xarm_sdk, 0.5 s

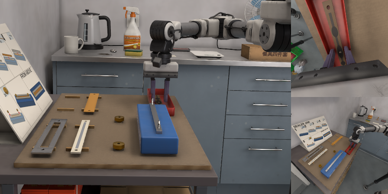R 605 18 37, 0 0 -100, 95 31 0, 31. Base. Camera 316 1296 349, 25 -94 -23, -96 -26 4
arm.set_servo_cartesian([604.5, 18.2, 37.2, -179.9, -0.2, 108.3])
arm.set_gripper_position(239)
base.move(0.0, 0.0, 0.0)

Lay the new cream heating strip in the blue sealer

arm.set_servo_cartesian([605.8, 20.8, 86.3, -179.9, -0.2, 108.2])
